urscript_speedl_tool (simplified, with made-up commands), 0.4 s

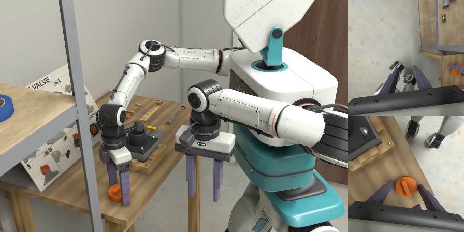R -182 787 1026, 0 100 0, 48 0 -88, 92. L 59 635 816, 0 100 0, -93 0 37, 50. Base. Camera 804, -1 46 89, 100 2 0

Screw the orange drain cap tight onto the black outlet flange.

right: speedl(in_tool([0.000, -0.001, 0.000, 0.00, -0.01, 0.00]), a=5)
right: rq_move(139)
left: speedl(in_tool([0.000, 0.000, 0.000, 0.00, 0.00, 0.00]), a=5)
left: rq_move(156)
set_base([0.000, 0.000, 0.000])
